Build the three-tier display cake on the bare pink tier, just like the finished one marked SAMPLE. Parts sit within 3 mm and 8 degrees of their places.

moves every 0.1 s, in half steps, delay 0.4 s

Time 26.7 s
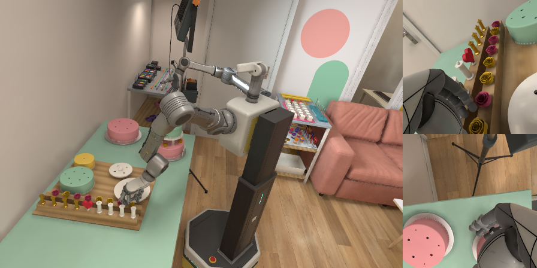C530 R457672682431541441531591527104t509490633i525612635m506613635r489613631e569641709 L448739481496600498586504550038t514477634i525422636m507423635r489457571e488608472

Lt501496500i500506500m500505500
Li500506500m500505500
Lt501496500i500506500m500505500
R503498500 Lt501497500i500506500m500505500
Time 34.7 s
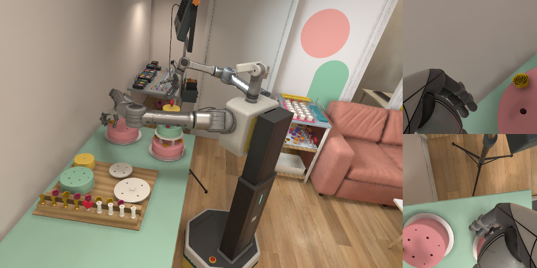C530 R457673682431541441531591527104t509490633i525612635m506613635r489613631e569641709 L382722620495600502598505483039t514477634i526422636m507422635r489457571e441652531

L524504383499482498500
L525504382499484498500
L527504381499484498500
L526504383499482498500
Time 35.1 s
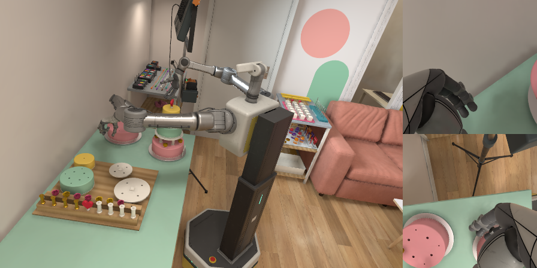C530 R457672682431541441531591527104t509490633i525612635m506613635r489613631e569641709 L387723595495600501600505495039t514477634i526422636m507422635r489457571e445646513

L525502385499482498500
L525502385500482500500
L524502383500482500500
L525504382499484498500
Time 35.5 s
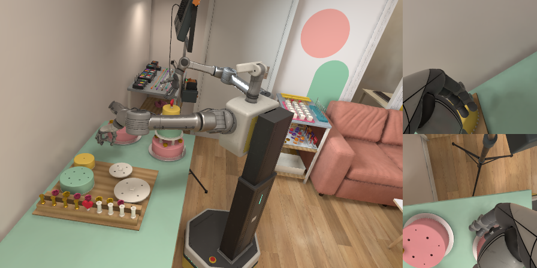C530 R457672682431541441531591527104t509490633i525612635m506613635r489613631e569641709 L392725571495600500600505507039t514477634i526422636m507422635r489457571e453639497

L525502385499484498500
L525502385500482500500
L525502385500482500500
L526504383499482498500
